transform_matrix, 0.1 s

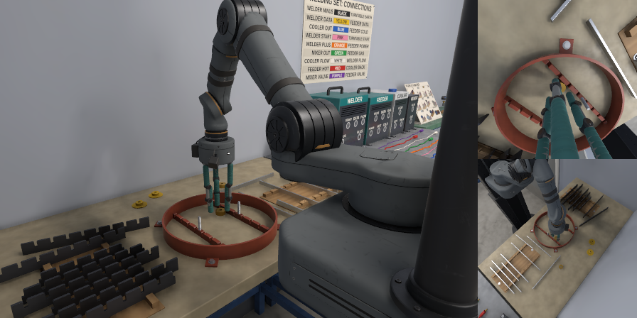R 561 -38 32, 0 0 -100, 0 -100 0, 39. Base. Camera -123 482 440, 72 -63 -30, -66 -75 -1
matrix: 1.000 -0.003 -0.003 0.561 -0.003 -1.000 0.001 -0.038 -0.003 -0.001 -1.000 0.032; gripper: 0.039
base: 0.000 0.000 0.000

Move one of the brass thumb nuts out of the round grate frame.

matrix: 1.000 -0.003 -0.002 0.561 -0.003 -1.000 0.001 -0.038 -0.002 -0.001 -1.000 0.024
